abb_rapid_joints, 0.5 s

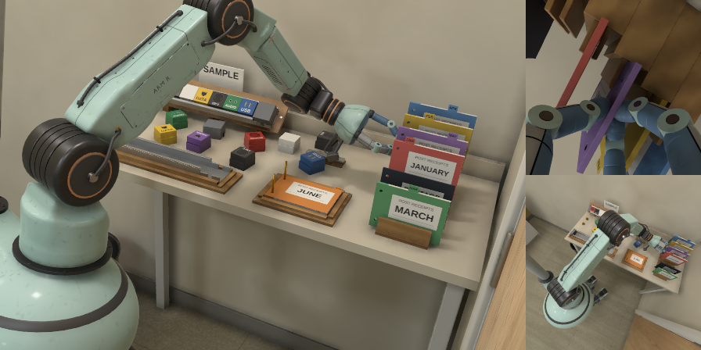R joints 0 41 85 -91 64 43, 629 -222 121, 33 -89 -30, 94 35 0, 1, tips 0 -11 146, 6 4 144, -5 4 145. Torso joints 190. Base. Camera -449 -803 698, 64 59 -49, 70 -71 7
MoveAbsJ [-0.3,40.7,84.5,-91.5,63.7,43.2], vmax, fine, tool0;
g_MoveTo 0.6;
Set_thumb [0.0,-11.4,145.5];
Set_index [5.5,4.4,144.3];
Set_middle [-4.7,4.4,144.9];
Set_torso [190.3];
Set_base [0.0,0.0,0.0];

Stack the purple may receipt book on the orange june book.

MoveAbsJ [-7.4,36.2,90.2,-87.8,69.4,44.5], vmax, fine, tool0;
g_MoveTo 27.5;
Set_thumb [0.0,13.6,129.5];
Set_index [-21.4,-12.6,119.4];
Set_middle [23.2,-13.6,119.0];
